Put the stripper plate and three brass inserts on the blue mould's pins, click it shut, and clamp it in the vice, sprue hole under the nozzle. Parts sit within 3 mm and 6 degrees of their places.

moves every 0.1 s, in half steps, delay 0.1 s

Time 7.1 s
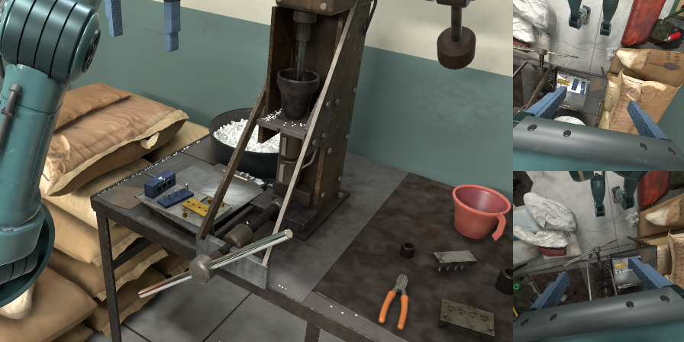C530 R458555445500600500417500555110e448537380 L398562517500600500417500555110e342543481

hold
B501497498
B505490492
B508482486
B511477482
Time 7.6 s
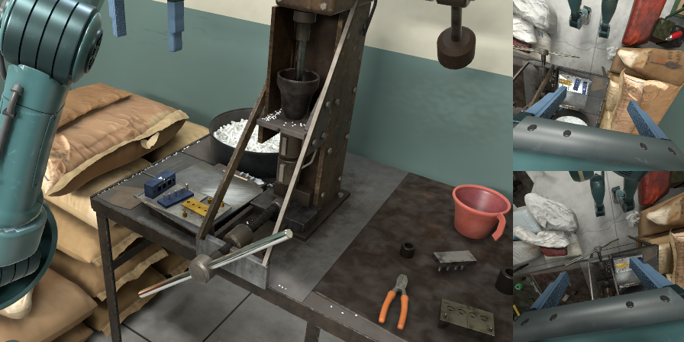C530 R461555443500600500417500557110e450537379 L402562516500600500417500556110e345543481

B511476481
B509480484
B505489491
B503498494
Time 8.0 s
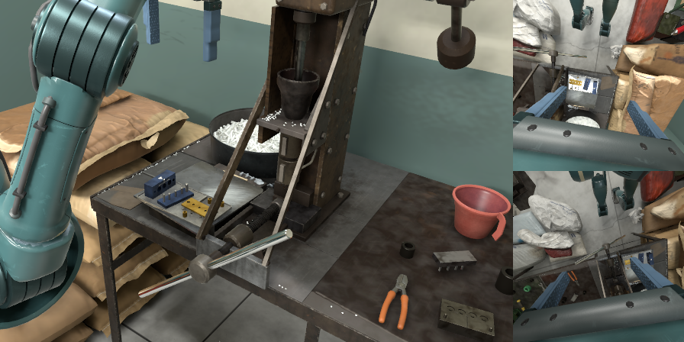C530 R475555436499600500421500561110e459537373 L419562511500600500420500561110e360543480

B506504487
B513506473
B521508458
B528509446
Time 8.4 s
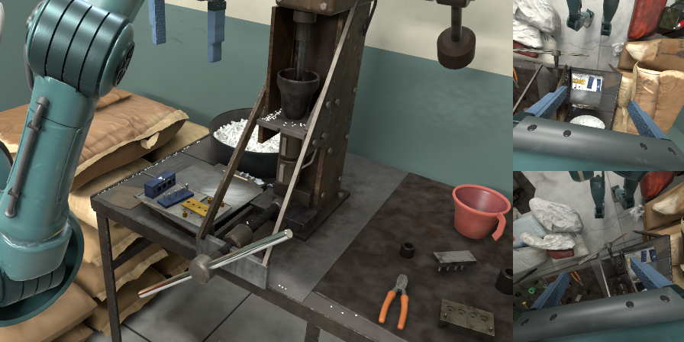C530 R477555434500600500424500565110e460537372 L426562513500600500424500565110e365543484

B532510437
B535511432
B536511430
B535511431
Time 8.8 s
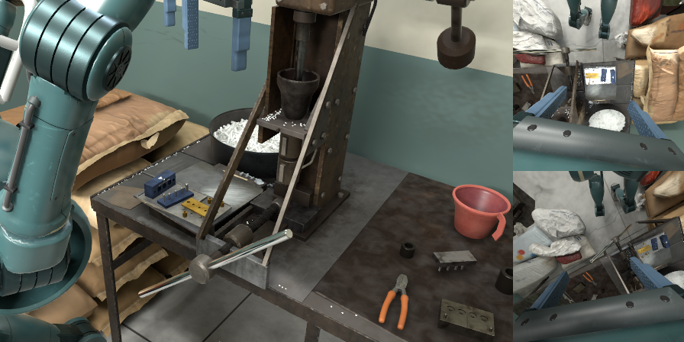C530 R488555428500600500439500579110e459537370 L454562515500600500439500579110e387543498

B532511435
B528510443
B523507454
B517505467
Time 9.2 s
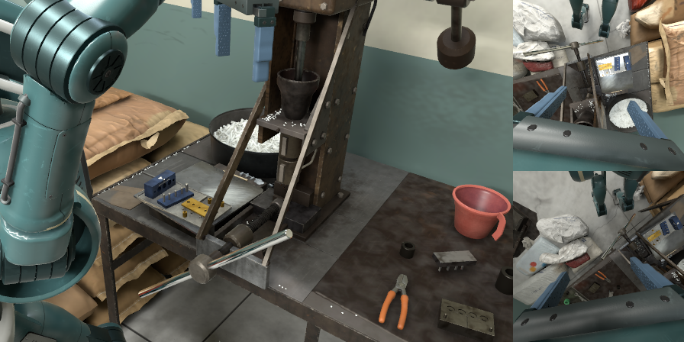C530 R498555420500600500455500589110e457537369 L480562512500600500455500589110e412543508

B510503481
hold
hold
hold
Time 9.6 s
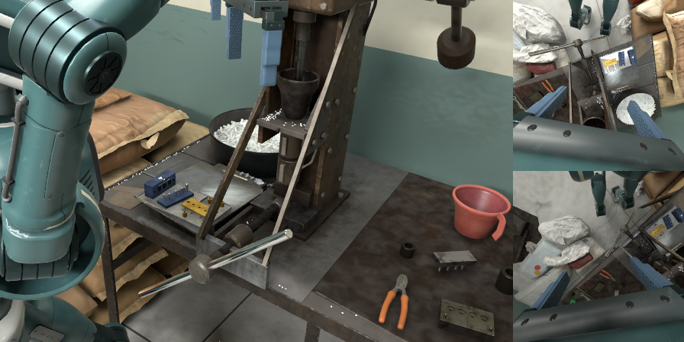C530 R500555418500600500459500591110e457537368 L487562511500600500459500591110e422543510

hold
hold
L488504514493488495500
L474510528485476492500e453500561
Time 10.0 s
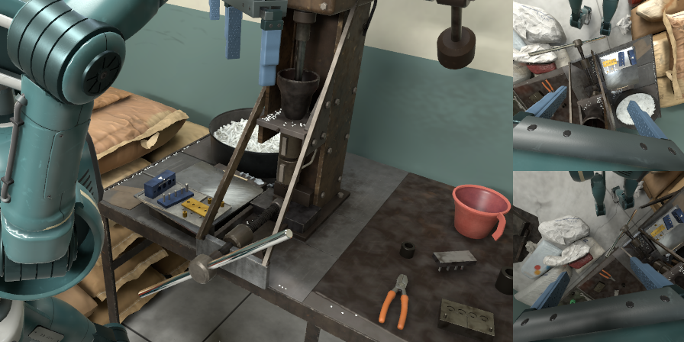C530 R500555417500600500459500591110e457537368 L487563511501600500458501591110e421543510

L458516540478464490500e433512593
L450524540472454487500e415526609
L445528531470448484500e405542610
L441532518470446487500e407556603
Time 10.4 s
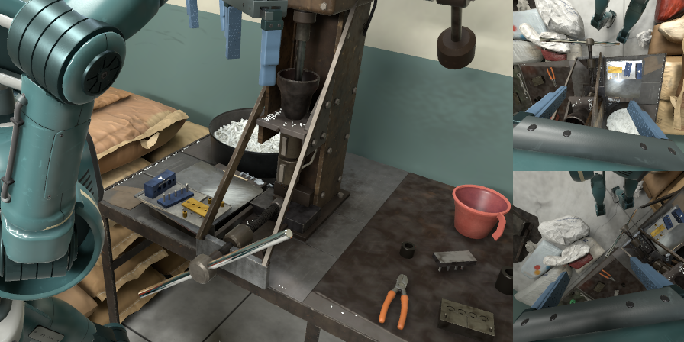C530 R500555418500600500459500591110e457537368 L477567519512598484434521572110e406546529

L443536508469446490500e416568592
L449538500471448491500e425576578
L452540495472448493500e434580564
L458542492472448496500e441578551
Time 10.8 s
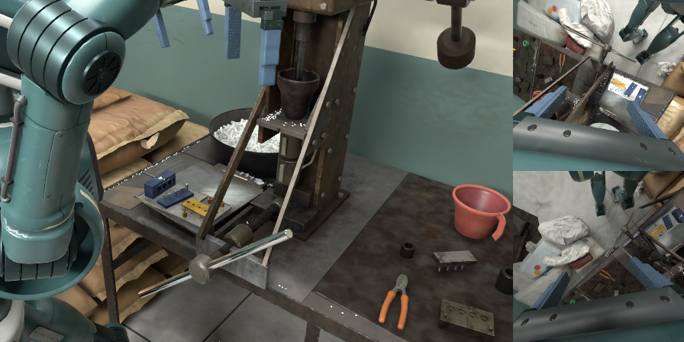C530 R500555418500600500459500591110e457537368 L465575520531591471415540534110e387560549

L464544492473448500500e454576541
L469544493474446501500e459570532
L476546494474446501500
L480546496474446501500
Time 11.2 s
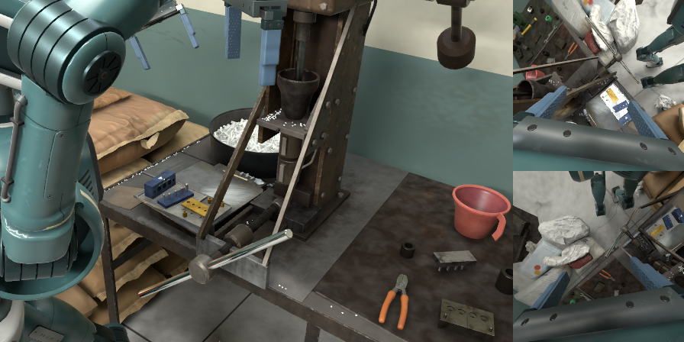C530 R500555418500600500459500591110e457537368 L458585518545584469411544489110e375577558

L485548498474444504500
L489550499473444506500
L493552504474442507500
L495552507475442509500
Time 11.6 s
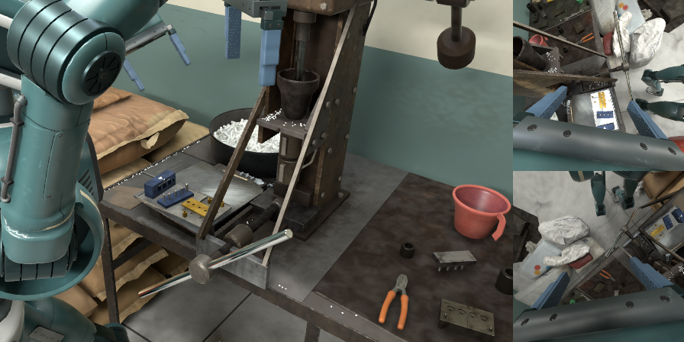C530 R500555418500600500459500591110e457537368 L455596518556579474425535444110e367588561

L497554508474442510500
L499558511474440510500
L502560511475440511500
L504562513475440514500
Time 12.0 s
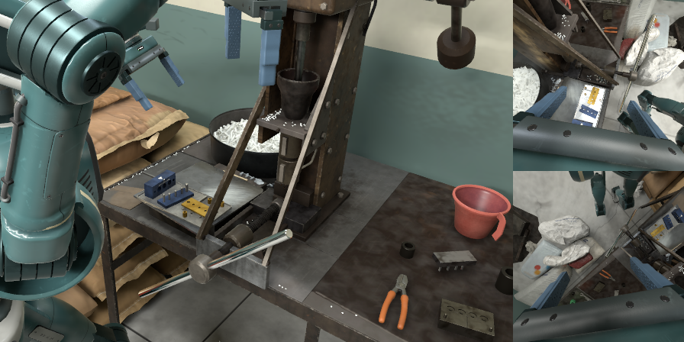C530 R500555418500600500459500591110e457537368 L454608520560579486456517412110e363596561

L505566514477438516500
L505570514479438516500
L505572514481438515500
L505576514482438516500
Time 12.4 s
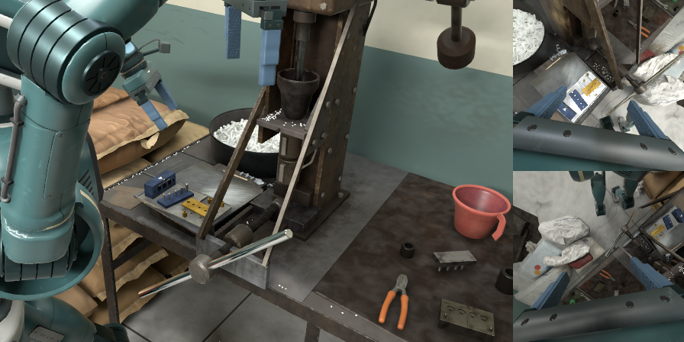C530 R500555418500600500459500591110e457537368 L455624523554584498501497400110e364597562

L504582513483440518500
L502588511486440518500e542470502
L500594508492440518500e559470503
L498598507495440518500e575486505
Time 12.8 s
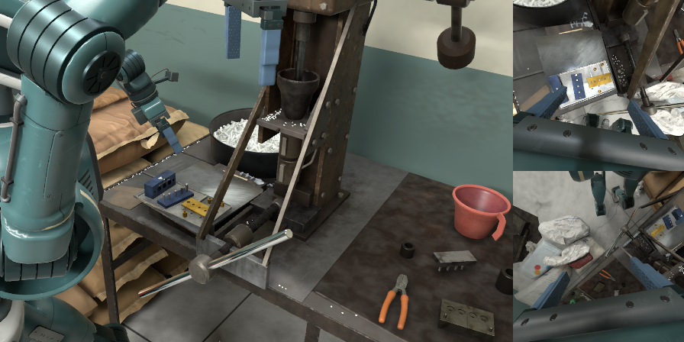C530 R500555418500600500459500591110e457537368 L456643526540591511547490412110e371593563

L496602501498444515500e580496506
L492598500502450514500e583512503
L490578498502462511500e569520499
L493556495502474509500
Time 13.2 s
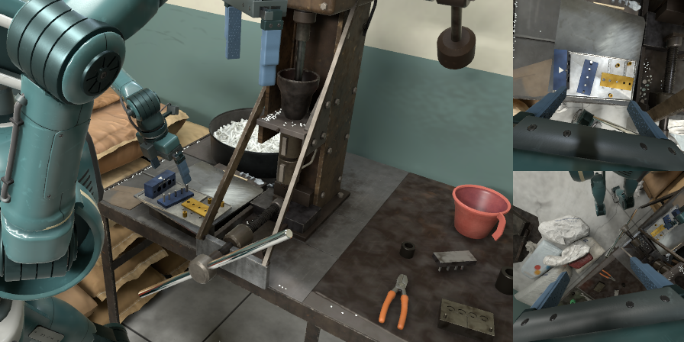C530 R500555418500600500459500591110e457537368 L455665526522595523578497438110e389593564

L496530498503486503500
L499512499501494501500
hold
L500500500
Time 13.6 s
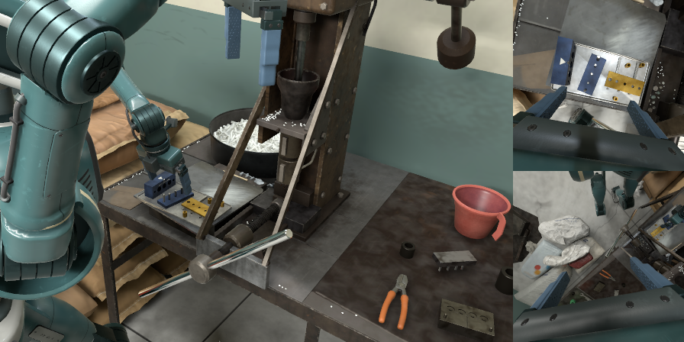C530 R500555418500600500459500591110e457536368 L454671525517595526584500446110e397595564

hold
hold
hold
L501500504500518500490
L504502510499538501500
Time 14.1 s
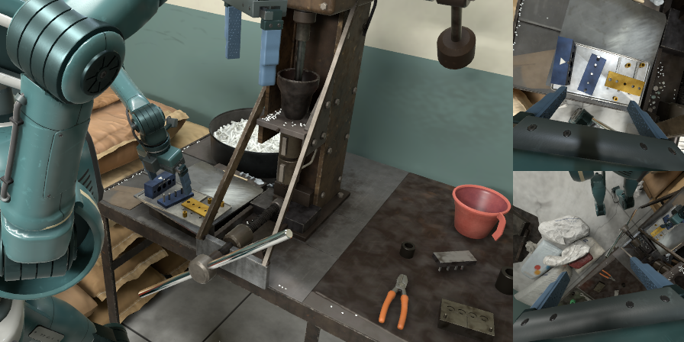C530 R500555418500600500459500591110e457536368 L454670526517595526583500444110e397594564

L505504512499550501500e450528510
L505504512499554501500e450528507
L504504513499556501500e447516504
L504504513500558500500e450512502
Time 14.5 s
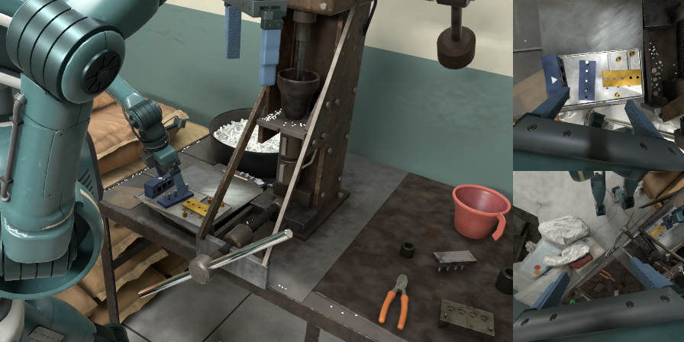C530 R500555418500600500459500591110e457536368 L455671528524596517556500417100e387599565

L505506512500558500500e462512499
L505506512499558501500e465516500
L504508513499558501500e469520498
L502508514501556501500
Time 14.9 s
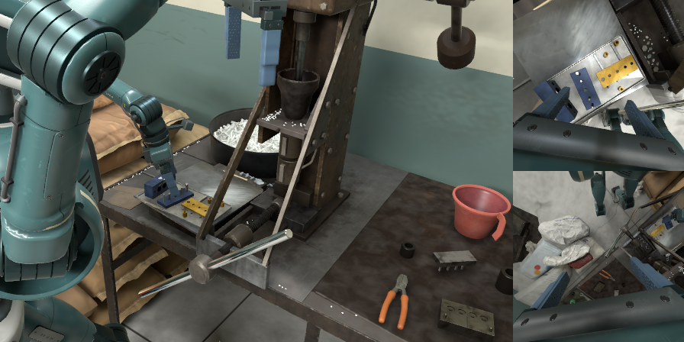C530 R500555418500600500459500591110e457537368 L456673531528596504514500401100e378602565

L501510513501556501500
L502510511501558501500
L502510511501558501500
L501512513501558501500
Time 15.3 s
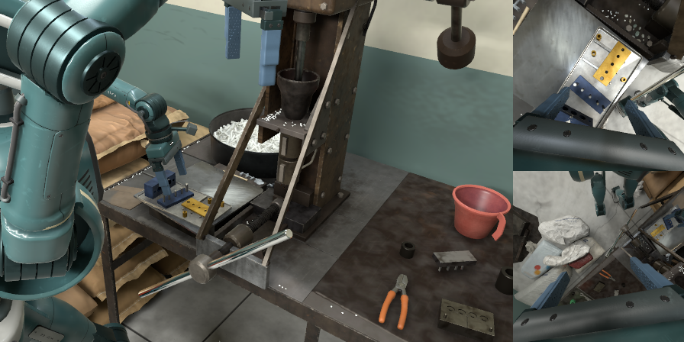C530 R500555418500600500459500591110e457537368 L456675534526596492471500404100e374604565

L501514513501556501500
L501514513500550500500
L500512508500534500500
L500508503500518500500
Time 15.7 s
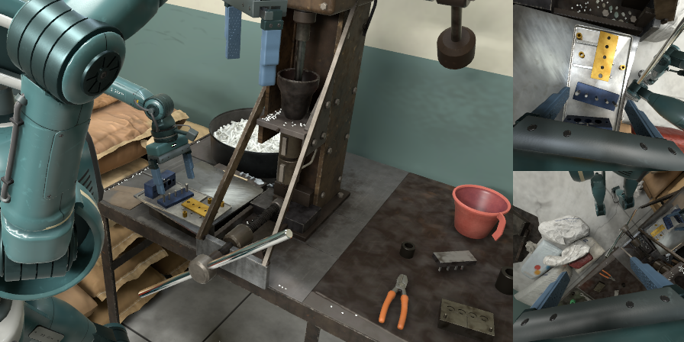C530 R500555418500600500459500591110e457537368 L456678537521596483437500422100e375605565

L501504501501508501500
L501502501501504501500
L500502500500502500500
hold
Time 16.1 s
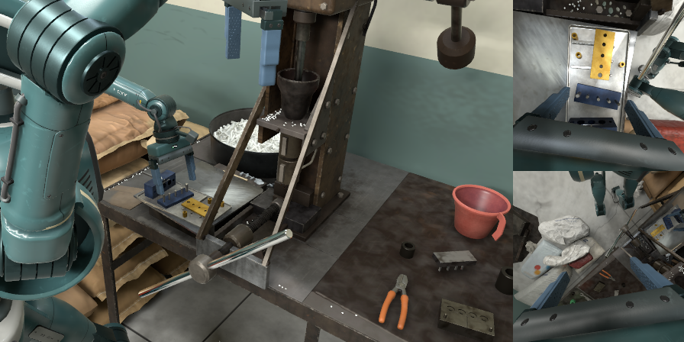C530 R500555418500600500459500591110e457537368 L456679537519597482432500427100e376605565

hold
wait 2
L499510501500502500500
L497520500
L497522500
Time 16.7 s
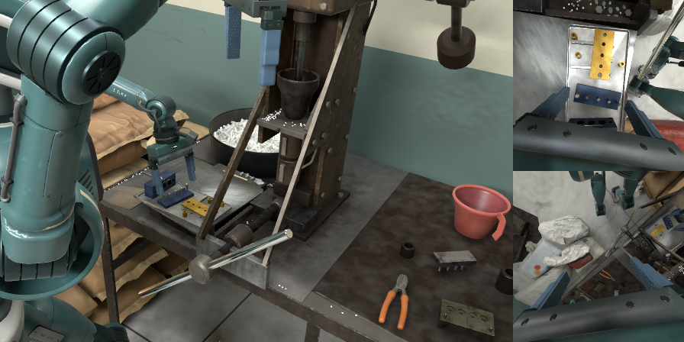C530 R500555418500600500459500591110e457537368 L456680537519597482431500427100e376605565

L497520500
L500514500
L500508500
L500504500
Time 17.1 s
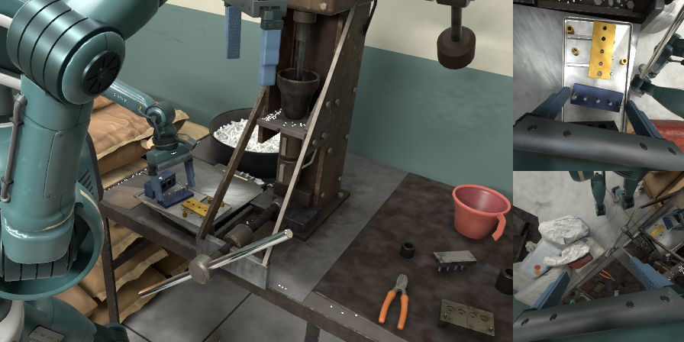C530 R500555418500600500459500591110e457537368 L456684537519597482431500427100e377606565

hold
hold
L500500500500500500474
hold
hold
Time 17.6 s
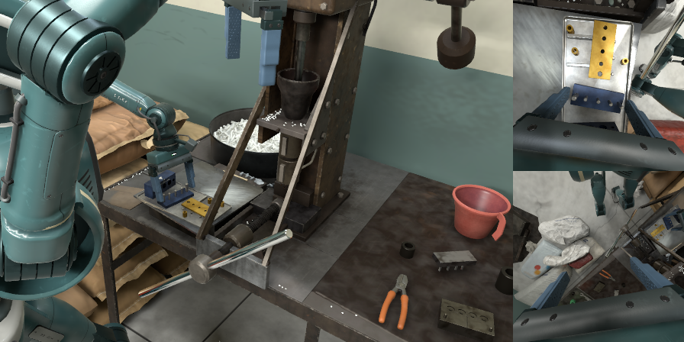C530 R500555418500600500459500591110e457537368 L456684537519597482431500427095e377606565

hold
hold
hold
L500494500500498500500
L500482500500496500500
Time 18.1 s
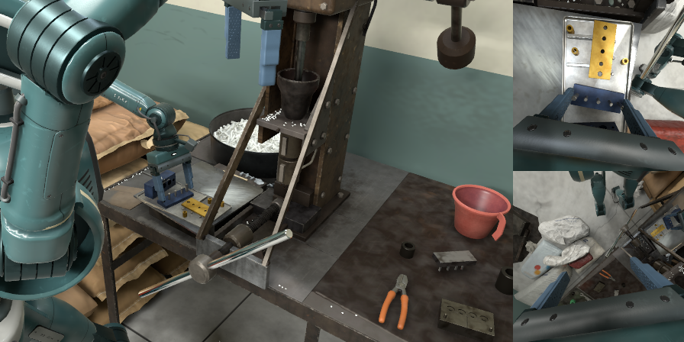C530 R500555418500600500459500591110e457537368 L456684537519597482431500427086e377606565

L505474503501486499500e496490498
L511476509501472499500e499488499
L515480514500458500500
L516484518500450500500
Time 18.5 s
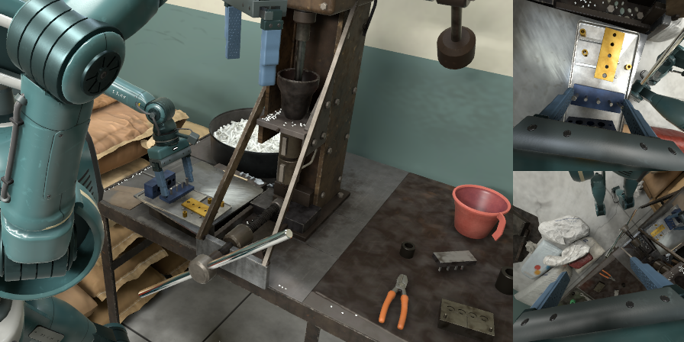C530 R500555418500600500459500591110e457537368 L457680538522597486444501417086e376605565

L518488517500446500500
L518492517500444500500
L516494518500442500500
L515494519500444500500
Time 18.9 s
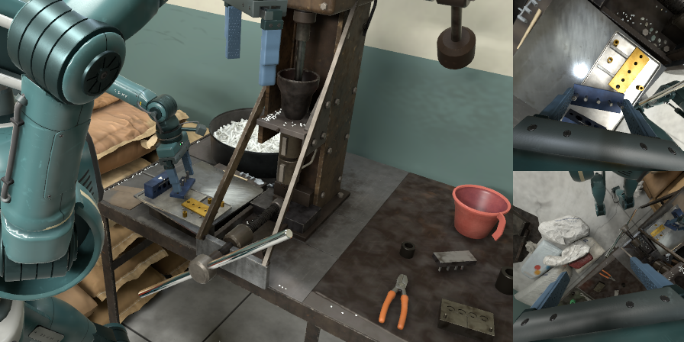C530 R500555418500600500459500591110e457537369 L461678542525597496483500401086e378604565

L516496518500444500500
L516498518500444500500e527490500
L513498518500442500500e527486500
L513498518501442499500
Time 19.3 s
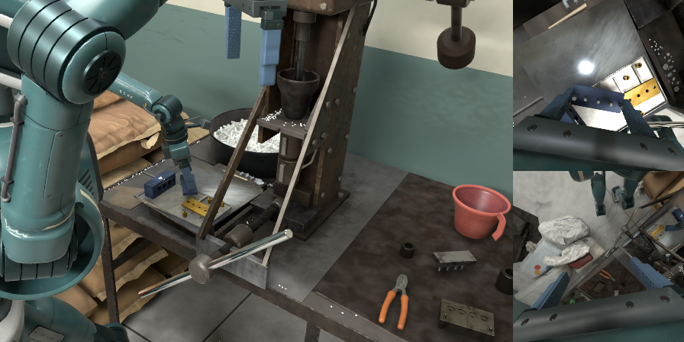C530 R500555418500600500459500591110e457537368 L464678546524597507526500404086e382603565

L515498516501444499500
L513498518500444500500
L513498518499444499500
L513500515499444499500
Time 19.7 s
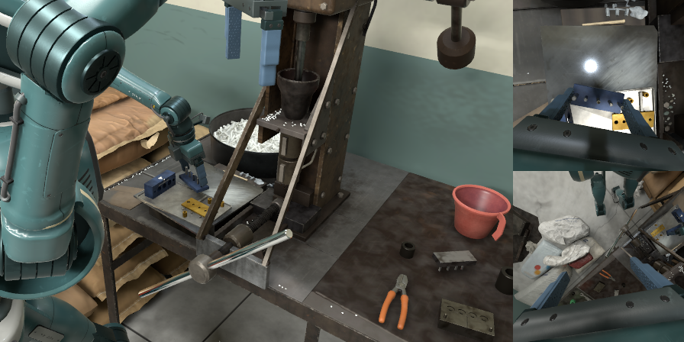C530 R500555418500600500459500591110e457536368 L467678550520597516561501420086e389602565

L512500516500442500500
L512500516500442500500e541490492
L513500515500444500500
L513500515500444500500
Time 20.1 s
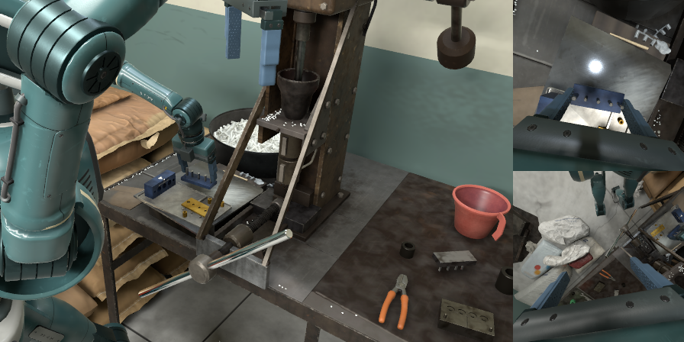C530 R500555418500600500459500591110e457537368 L470678554511597524591500459086e397601564

L511500515500444500500
L511500515500444500500
L512500513500444500500
L512500513501444499500
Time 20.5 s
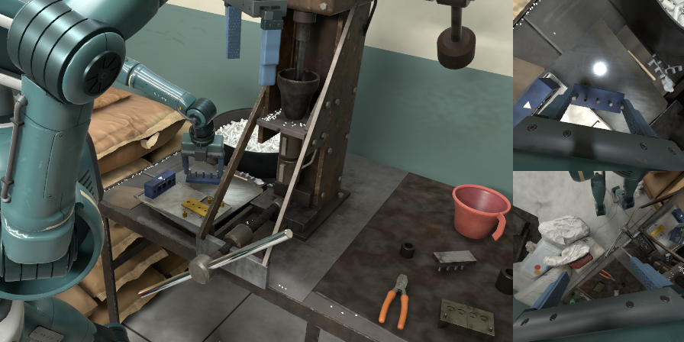C530 R500555418500600500459500591110e457537369 L473679557501597526600500496086e404601563

L511500512500444500500
L514500512500444500500e535498488
L514502512500444500500
L514502512501444499500
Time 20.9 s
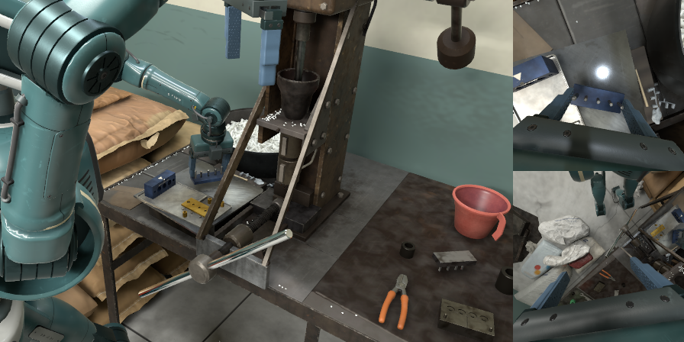C530 R500555418500600500459500591110e457537369 L476679560488597523590500544086e412602561

L511504512500446500500
L512504511500448500500
L511506509500456500500
L508510506501470499500
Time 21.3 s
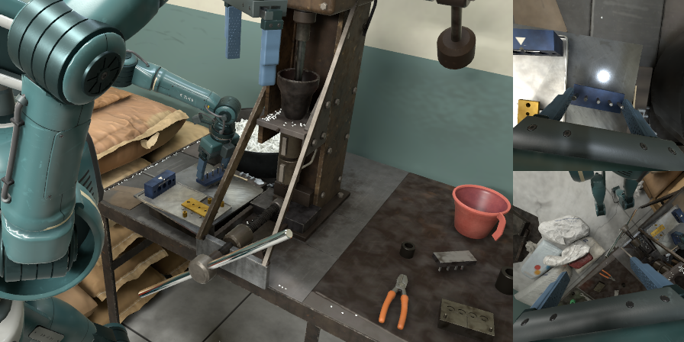C530 R500555418500600500459500591110e457537369 L478681563480597516564500577086e418604558

L503510503501484499500
L500510500500494500500
L500510500
L503510500
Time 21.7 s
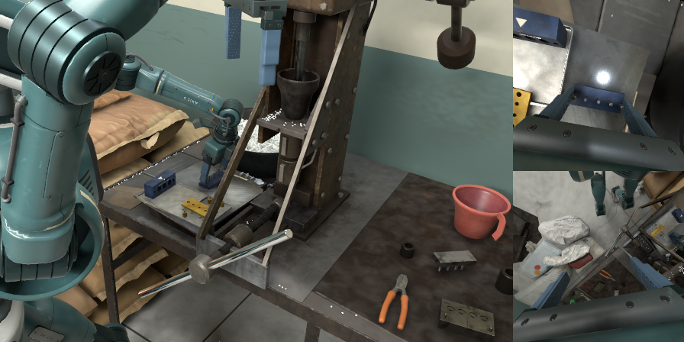C530 R500555418500600500459500591110e457537369 L479684564478597514555500583086e420606557

L500508500
L500506500
hold
L500502500
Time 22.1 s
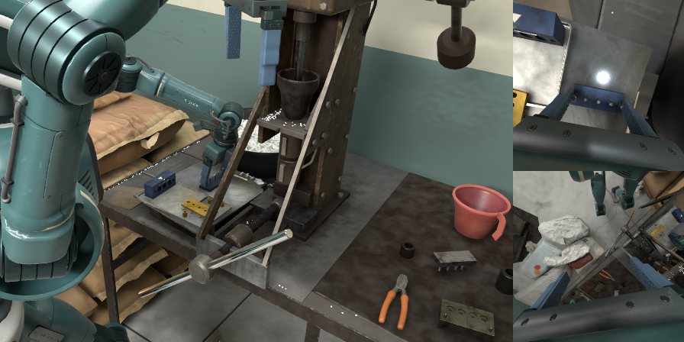C530 R500555418500600500459500591110e457537369 L479685564478597515555500583086e421607557

hold
hold
L500498500
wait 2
R500500500
L500500500500500500510
L499502499500500500509
hold
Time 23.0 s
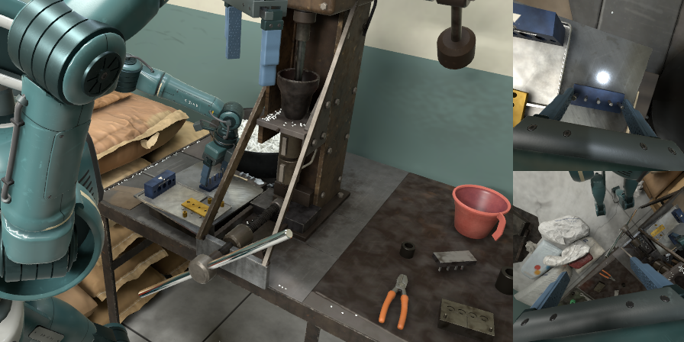C530 R500555418500600500459500591110e457537369 L479685564478597515556500583086e421607557

hold
L499496501
L499484501
L500474500
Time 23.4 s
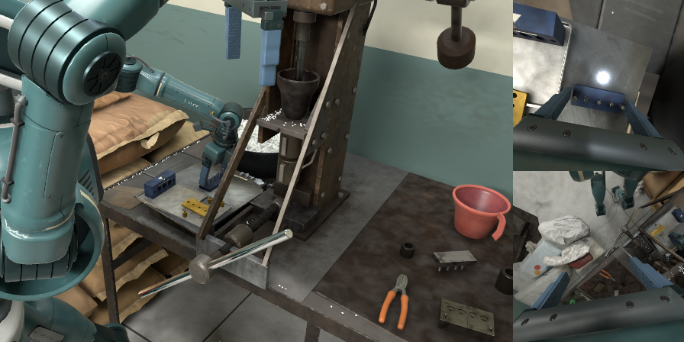C530 R500555418500600500459500591110e457537369 L479685564478597515556500583095e420607557

L501474499
L501480499
L500490500
hold
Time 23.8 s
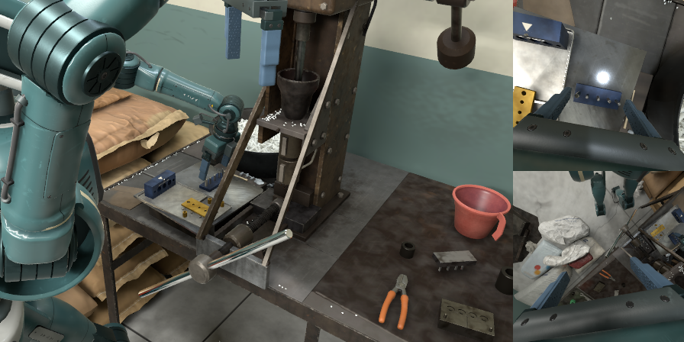C530 R500555418500600500459500591110e457537369 L479680564479597515556500583095e419604558

hold
L492496500501518501460
L482492498501536501460
L478490496501548504460
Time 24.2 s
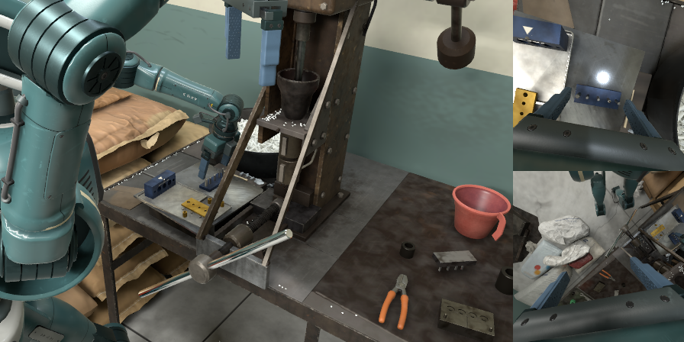C530 R500555418500600500459500591110e457537369 L478680564479596516560500580093e418604558

L476492497501554504463
L476494494503554503500
L478494493505554503500
L482494492505556503500
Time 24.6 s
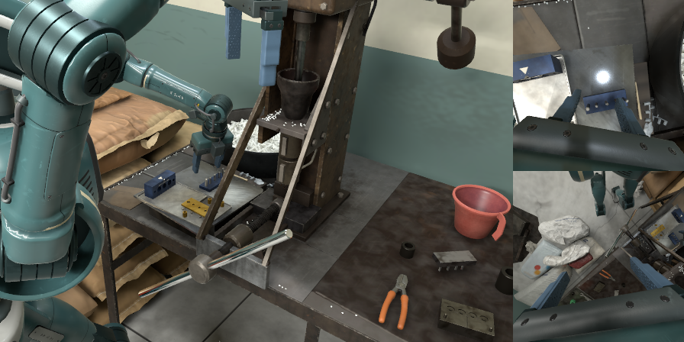C530 R500555418500600500459500591110e457537369 L474678563484596524583501555062e411602561

L484494491503556503500e470488508
L485494489503554503500
L488494487504554502500
L489496485506556500500
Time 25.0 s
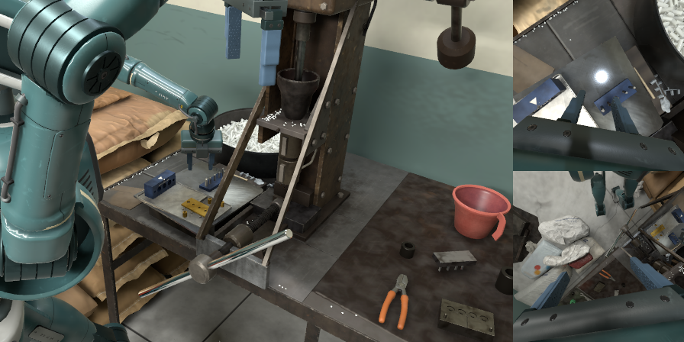C530 R500555418500600500459500591110e457537369 L469676560495594532599502510047e404600563

L491498484506556500500
L492500483503554500500
L494504481503554500500
L495506480504556499500e469500504
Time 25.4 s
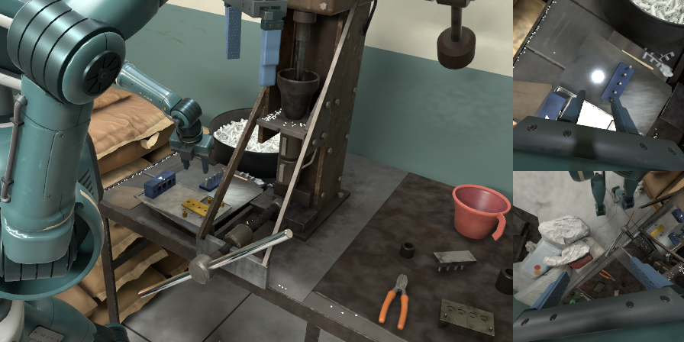C530 R500555418500600500459500591110e457537369 L467676557510593535595502467047e396600564

L498506477504556499500
L500506473503556497500
L500506473503554497500
L503506473504554496500
